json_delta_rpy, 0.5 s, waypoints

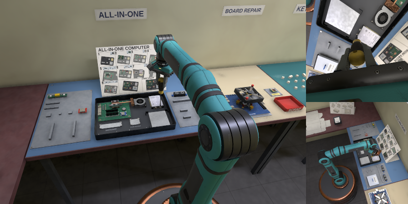R 555 86 182, 0 0 -100, 63 77 0, 31. Camera -293 213 786, 75 -8 -65, -7 -100 3

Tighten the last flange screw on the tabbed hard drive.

{"arm": {"position": {"x": 5.5, "y": 0.7, "z": -3.1}, "rotation": {"roll": 0.0, "pitch": -0.1, "yaw": -72.4}, "grip": 0.19}}
